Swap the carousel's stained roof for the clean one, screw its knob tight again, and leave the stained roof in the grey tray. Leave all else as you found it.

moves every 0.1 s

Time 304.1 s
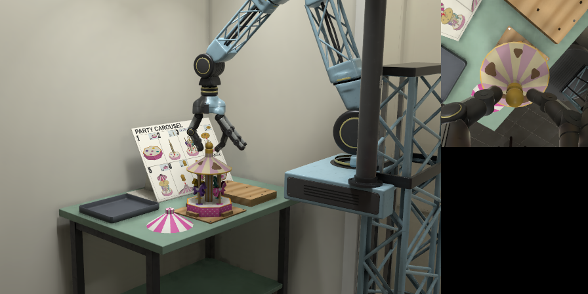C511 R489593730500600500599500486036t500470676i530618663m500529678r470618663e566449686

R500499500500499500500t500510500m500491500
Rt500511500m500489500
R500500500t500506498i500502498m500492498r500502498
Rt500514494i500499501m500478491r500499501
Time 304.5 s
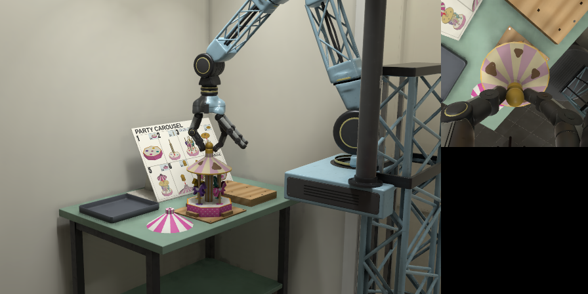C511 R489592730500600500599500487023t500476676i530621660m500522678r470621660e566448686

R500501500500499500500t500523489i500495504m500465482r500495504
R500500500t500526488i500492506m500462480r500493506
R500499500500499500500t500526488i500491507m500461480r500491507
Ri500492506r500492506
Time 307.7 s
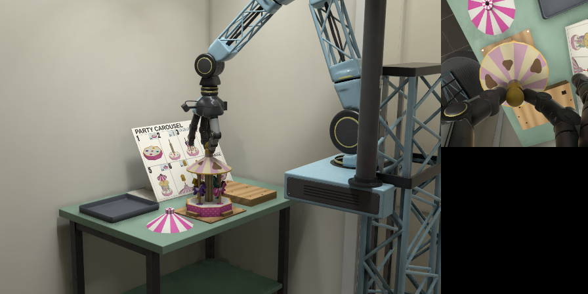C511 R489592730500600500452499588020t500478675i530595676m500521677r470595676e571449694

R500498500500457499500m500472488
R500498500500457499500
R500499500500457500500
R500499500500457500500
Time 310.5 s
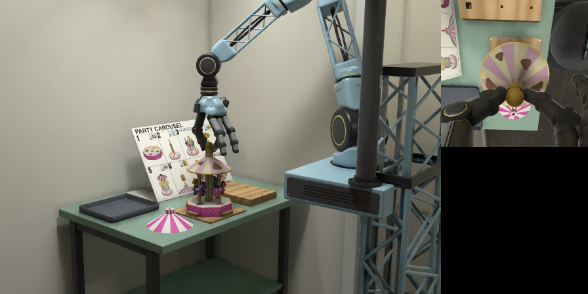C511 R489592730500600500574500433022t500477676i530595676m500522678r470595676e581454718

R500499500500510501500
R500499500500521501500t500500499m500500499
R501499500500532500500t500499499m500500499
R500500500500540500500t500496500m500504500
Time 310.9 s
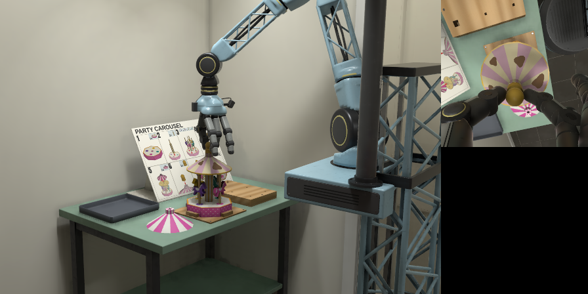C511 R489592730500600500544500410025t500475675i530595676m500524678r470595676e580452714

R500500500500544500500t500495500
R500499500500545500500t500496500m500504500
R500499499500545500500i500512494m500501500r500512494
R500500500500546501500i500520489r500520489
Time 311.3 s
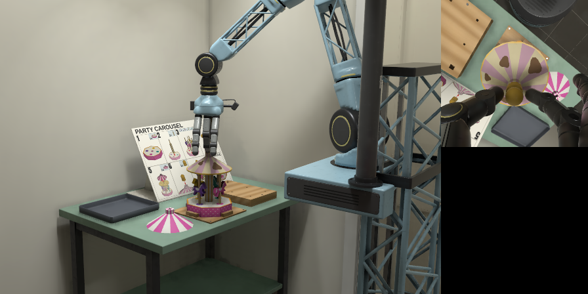C511 R489592730500600500478500402033t500471676i530601673m500527678r470600674e577451708

R500500500500546501500i500520488r500520488
R501500500500545500500i500516489r500516489
R500500500500544500500i500511491r500512491
R500500500500544500500i500508493r500508493
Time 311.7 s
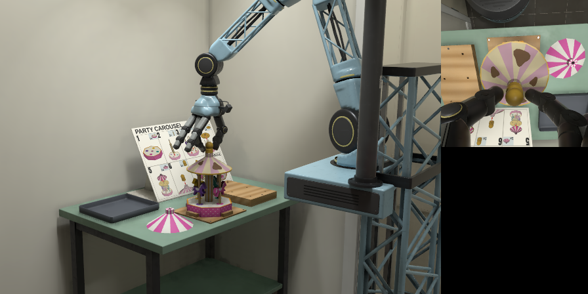C511 R489592730500600500422500438033t500471676i530621660m500527678r470621660e575450703

R500499500500543500500r500505496
R500499500500543500500i500503498
R500500500500543501500
R500500499500544501500
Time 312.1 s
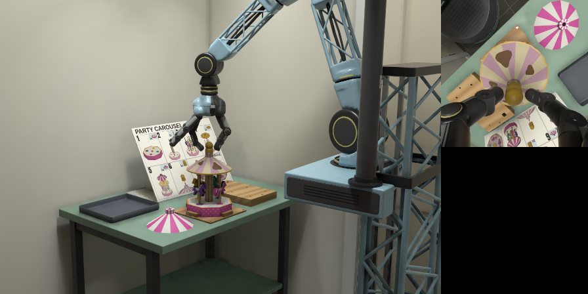C511 R489592730500600500400500498033t500471676i530625657m500527678r470625657e573449699

R501500500500544500500
R500500500500543500500
R500500500500543500500
R500499500500543500500
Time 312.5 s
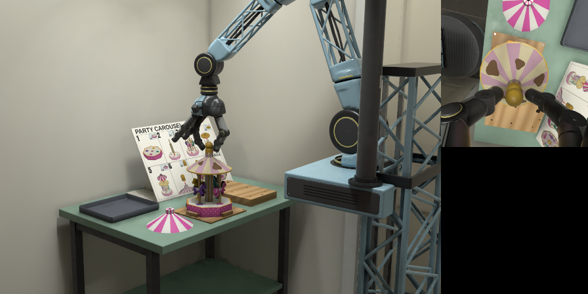C511 R489592730500600500415500553033t500471676i530625657m500527678r470624657e572449696

R500499500500544501500
R500500500500544501500
R501500500500543500500
R500500500500543500500
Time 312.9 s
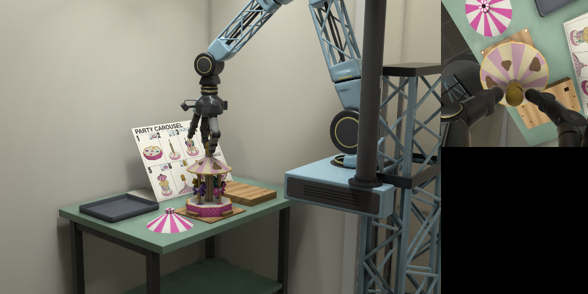C511 R489592730500600500465500594033t500471676i530625657m500527678r470624657e570448693

R500500500500543500500
R500500500500543500500
R500500500500544500500
R500500500500544501500
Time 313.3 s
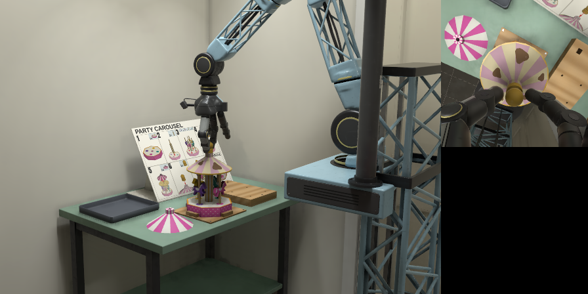C511 R489592730500600500537500593033t500471676i530625657m500527678r470624657e569448691

R500499499500543501500e500499497
R500499499500543500500
R500500501500538500500
R500501500500530500500
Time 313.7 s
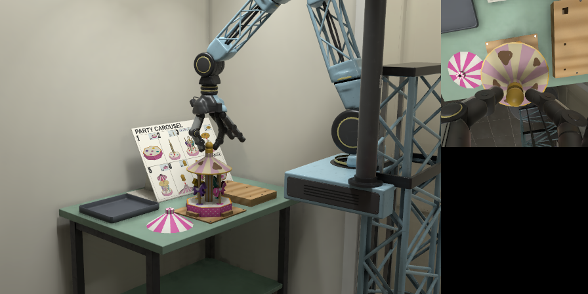C511 R489592730500600500583500556033t500471676i530625657m500527678r470624657e568448689

R501500500500519500500
hold
hold
R499501500
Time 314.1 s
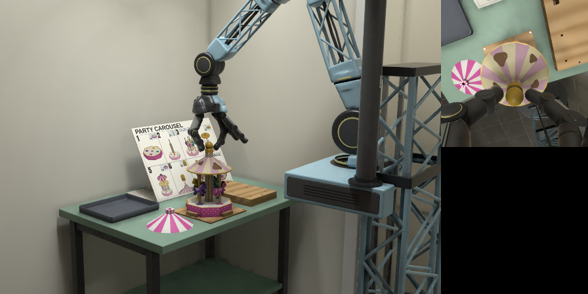C511 R489592730500600500589500546033t500471676i530625657m500527678r470624657e568448688

R499502500500499500500t500503500m500497500
R500501500500498500500t500504500m500496500
Rt500504500m500496500
Rt500504500m500496500
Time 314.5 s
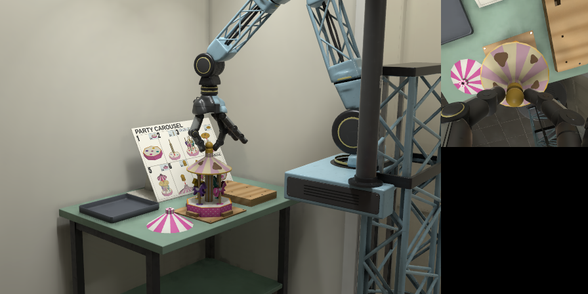C511 R489592730500600500588500547027t500474675i530625657m500524678r470624657e568448688

R500500500500499500500t500504500m500496500
R500500500500497500500t500504500m500501500
R500500500500492500500t500502500m500496499
R500500500500482500500t500508497i500497503m500485495r500497502
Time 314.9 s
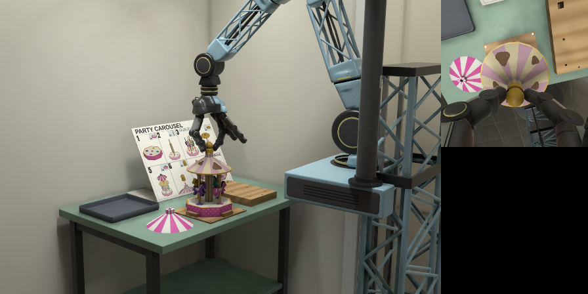C511 R489592730500600500585500552024t500476676i530625657m500524678r470624657e568448689

R500500500500472500500t500515494i500493506m500474489r500493506
R500500500500464500500t500517493i500491507m500472488r500490508
R500500500500459500500t500518493i500492506m500472488r500492506
R500499500500457500500i500492506r500494504
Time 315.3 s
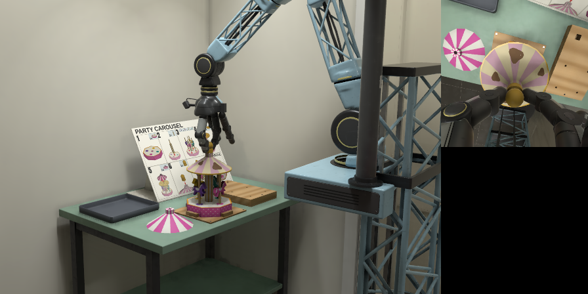C511 R489592730500600500542500591020t500478675i530615665m500521677r470610669e569448690

R500499500500457500500i500492505r500498502
R500499500500457500500i500492505
R500499500500457500500i500492505r500502499
R500499500500457500500i500492505r500499500
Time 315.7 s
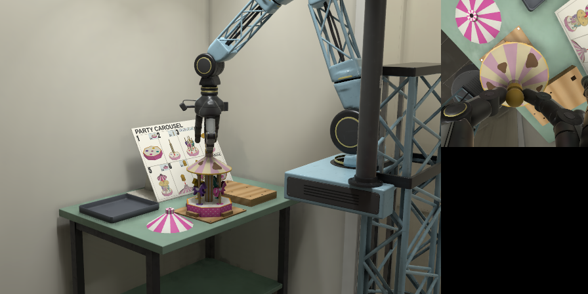C511 R489592730500600500479500598020t500478675i530606671m500521677r470609670e570448693

R500499500500457500500i500492505r500497501
R500499500500457500500
R500499500500457499500i500496502r500495503
R500499500500457499500r500493504e504501509
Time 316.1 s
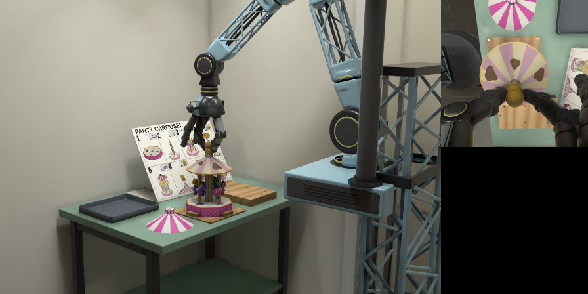C511 R489592730500600500424500565020t500478675i530599675m500521677r470604672e571449695

R499499500500457500500
R500500500500457500500i500498501
R500500500500457500500
R500499500500457499500r500498501
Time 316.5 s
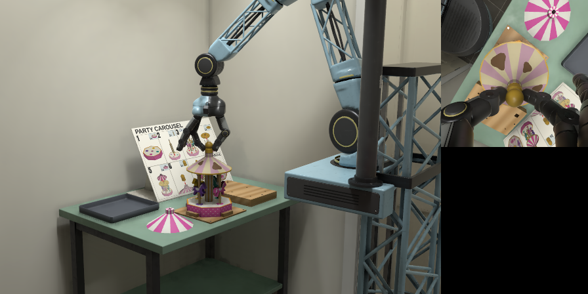C511 R489592730500600500400500506020t500478675i530597676m500520677r470599675e573449698

R500500500500456499500
R500500500500455500500
R500499500500455500500
R500499500500455499500
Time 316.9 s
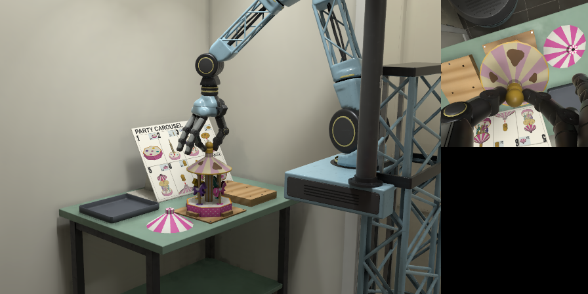C511 R489592730500600500418500443020t500478675i530597676m500520677r470598676e574449702

R499499500500455499500
R499499500500455500500e506503513
R500500500500455500500
R500500500500455500500
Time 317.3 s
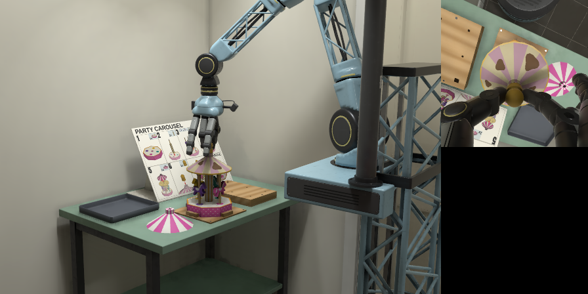C511 R489592730500600500472500404020t500478675i530597676m500520677r470597676e577450707

R500500500500455500500
R500500500500455499500
R500500500500454499500
R499500500500453500500
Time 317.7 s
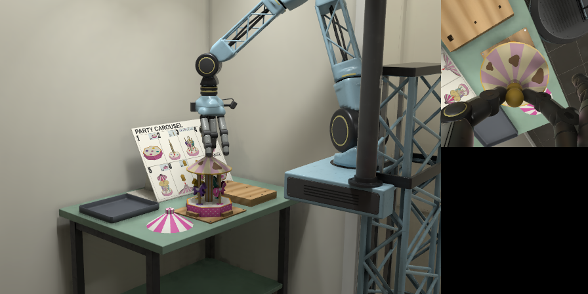C511 R489592730501600500539499408020t500478675i530597676m500520677r470597676e579452713

R500499500500455500500
R500500500500463500500
R499500500500473500500
R500499500501486500500
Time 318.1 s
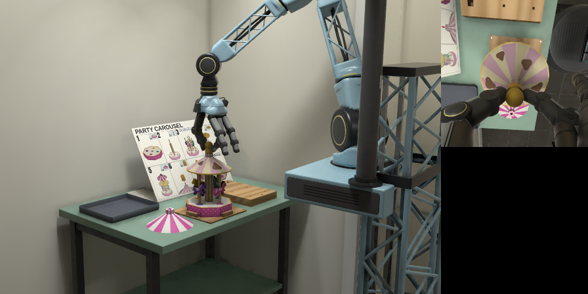C511 R489592730501600500578499438020t500478675i530597676m500521677r470597676e581454718

hold
R500500499500500501500
hold
hold
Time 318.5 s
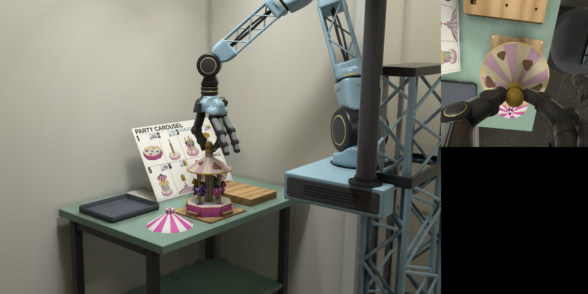C511 R489592730500600500579500439020t500478675i530597676m500520677r470597676e582454718

R499500500500501500500t500512496m500480493
R500499500500502500500t500504499m500494498
R500500500500505500500t500499500m500500501
R500500500500510500500m500501500
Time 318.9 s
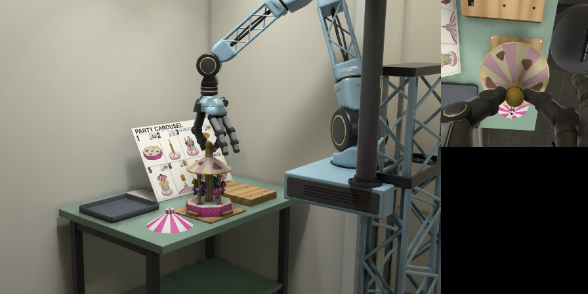C511 R489592730500600500575500434023t500476676i530597676m500522678r470597676e582454718

R500500500500521500500t500499500
R500500500500532500500m500500499
R500500499500541500500t500497500m500502499
R500500500500545500500t500496499m500503499
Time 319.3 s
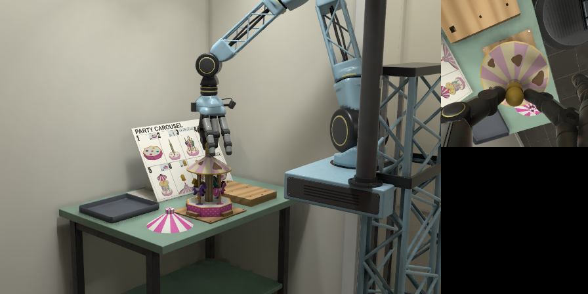C511 R489592730500600500534499406027t500474676i530597676m500524678r470597676e579452713

R500500500500546500500t500496499
R500499500501546500500i500504498r500503498
R500499500501546500500t500499500i500515491r500515491
R500499500500545501500t500499501i500517490m500501501r500520487
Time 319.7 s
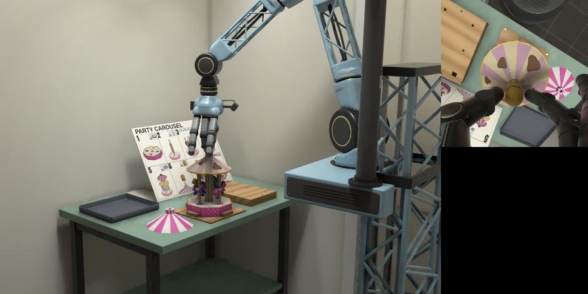C511 R489592730500600500466500406032t500471675i530604672m500526677r470605671e576450707

R500500500500545501500i500516490r500518488
R501500500500545500500i500515489r500514490
R500500499500545500500i500511491r500509493
R500499500500544500500
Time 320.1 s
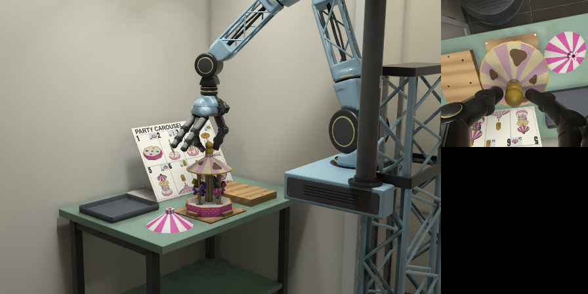C511 R489592730500600500415500448034t500470676i530622660m500527678r470623659e575450702

R500499500500544500500i500504496r500503498
R500500500500543500500
R500500500500543501500
R500500500500543501500
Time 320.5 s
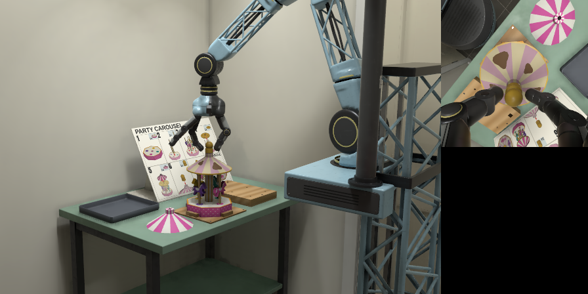C511 R489592730500600500401500510034t500470676i530624657m500527678r470624658e573449698

R501500500500543500500r500501499
R500500500500543500500
R500500500500543500500
R500500500500543501500
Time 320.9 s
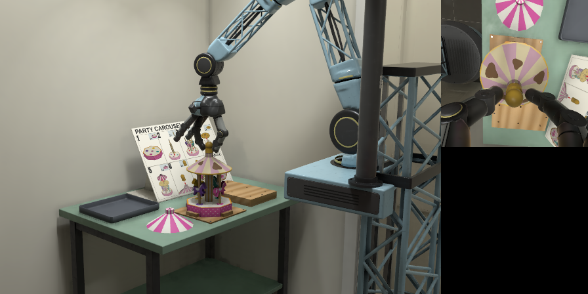C511 R489592730500600500427500568034t500470676i530624657m500527678r470623658e571449695

R500500500500543501500
R500499500500543500500
R500499500500544500500e499500497
R500500500500544500500
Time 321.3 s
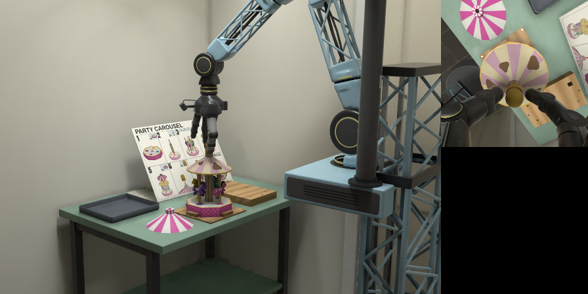C511 R489592730500600500476500597034t500470676i530624657m500527678r470623658e570449693

R501500500500543500500
R500500499500543500500
R500500500500543501500
R500500500500543501500
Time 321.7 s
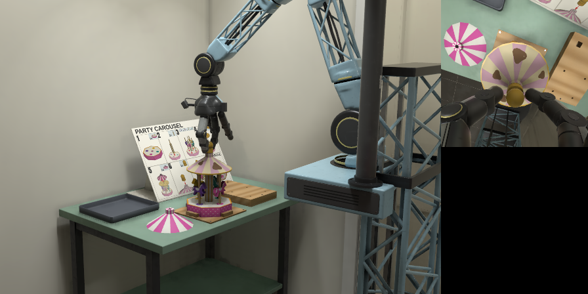C511 R489592730500600500547500588034t500470676i530624657m500527678r470623658e569448691

R500500500500542500500
R500500500500536500500
R500500500500529500500
R501500500500517500500
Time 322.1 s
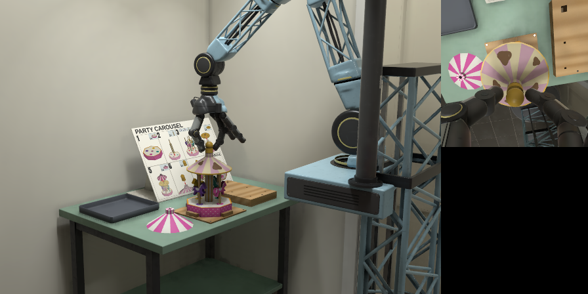C511 R489592730500600500584500555034t500470676i530624657m500527678r470623658e568448689

R500500500
hold
hold
R500500500500499500500t500501500m500498500
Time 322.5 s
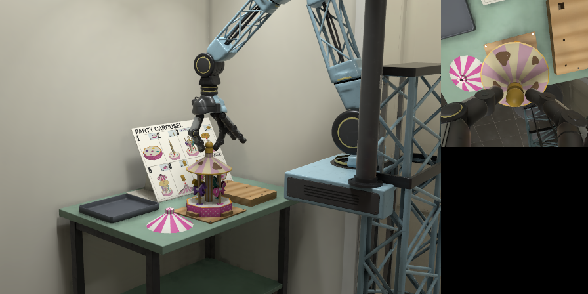C511 R489592730500600500584500554034t500470676i530624657m500527678r470623658e568448688

Rt500505500m500495500
R500500500500499500500m500495500
Rt500505500m500495500
R500500500500499500500t500505500m500500499
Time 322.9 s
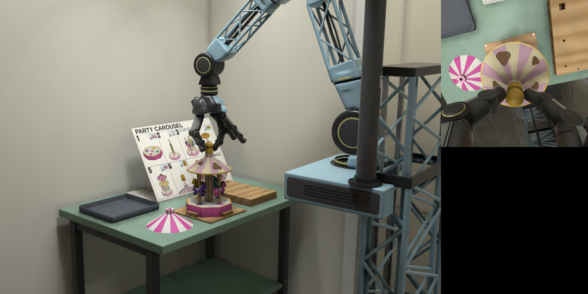C511 R489592730500600500584500555025t500475676i530624657m500524679r470623658e568448689

R500500500500498500500t500502500m500499499
R500500500500496500500t500506498i500497503m500488496r500499500
R500500500500493500500t500512495i500494505m500476491r500496503
R500500500500483500500t500518492i500493506m500469487r500493506
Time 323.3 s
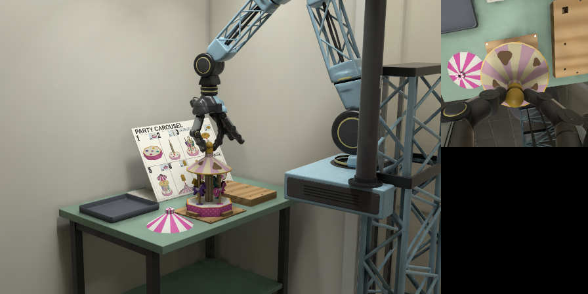C511 R489592730500600500578500562021t500477675i530621660m500522677r470617663e568449689

R500499500500472500500t500517493i500492506m500472488r500493505
R500499500500463500500t500517493i500492506m500472488r500495504
R500499500500458500500i500492506r500495503
R500499500500456500500i500492505r500493504
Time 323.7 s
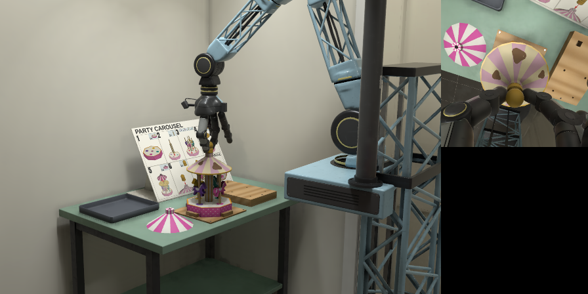C511 R489592730500600500533500594020t500478675i530612667m500521677r470610669e569449691

R500499500500456500500i500492505r500495503
R500499500500456500500i500492505r500493504
R500499500500456500500i500492505r500493504
R500499500500457500500i500492504
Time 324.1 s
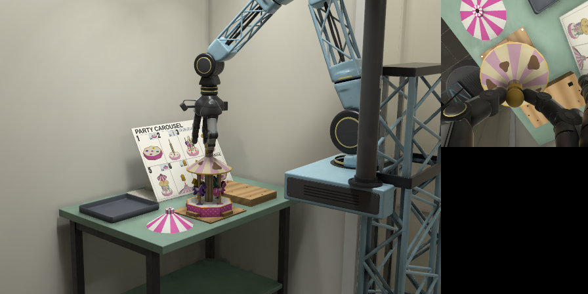C511 R489592730500600500468500595020t500478675i530602673m500521677r470602673e570449693

R500499500500457500500i500493504r500495502
R500499500500456500500
R500499500500456500500i500496502r500497501e505500509
R500499500500456500500r500496502
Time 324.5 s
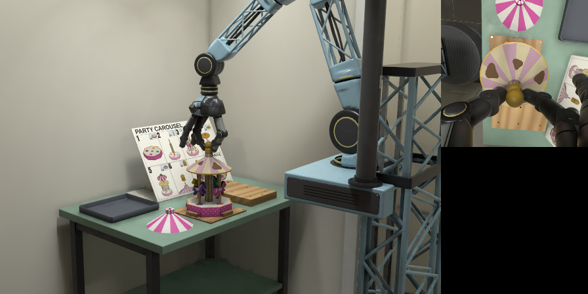C511 R489592730500600500417500556020t500478675i530596676m500521677r470598675e572449696

R500499501500456499500
R499499500500456499500
R499499500500456500500
R500499500500457500500
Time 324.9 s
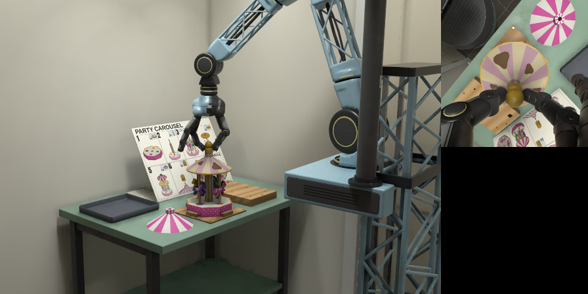C511 R489592730500600500400500493020t500477675i530595676m500521677r470595676e573449699

R500499500500457500500
R500499500500456500500
R500499500500456500500
R500499500500456500500
